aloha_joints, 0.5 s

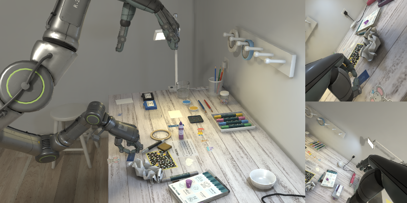R joints 120 4 37 12 -115 29, 707 71 571, 0 0 -100, 100 0 0, 114, tips 18 -13 147, 25 124 148, 5 125 149, -15 125 145, -33 123 122. L joints 25 39 114 29 -94 1, 649 432 16, 10 26 -96, -97 23 -4, 0, tips 22 -45 128, 22 -68 129, 8 -54 75, -12 -51 66, -26 -50 60. Torso joints 545. Camera 632 -744 771, 9 91 -41, 99 -12 -5
[0.437, 0.674, 1.995, 0.509, -1.641, 0.020, 0.00, 0.022, -0.045, 0.128, 0.022, -0.068, 0.129, 0.008, -0.054, 0.075, -0.012, -0.051, 0.066, -0.026, -0.050, 0.060, 2.091, 0.070, 0.640, 0.218, -2.001, 0.509, 1.00, 0.018, -0.013, 0.147, 0.025, 0.124, 0.148, 0.005, 0.125, 0.149, -0.015, 0.125, 0.145, -0.033, 0.123, 0.122, 0.545]

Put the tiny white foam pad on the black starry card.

[0.531, 0.656, 1.942, 0.514, -1.693, 0.024, 0.01, 0.022, -0.049, 0.126, 0.023, -0.064, 0.127, 0.008, -0.053, 0.075, -0.012, -0.051, 0.066, -0.025, -0.049, 0.061, 2.091, 0.071, 0.640, 0.218, -2.001, 0.508, 1.00, 0.018, -0.013, 0.147, 0.025, 0.124, 0.148, 0.005, 0.125, 0.149, -0.015, 0.125, 0.145, -0.033, 0.123, 0.122, 0.545]
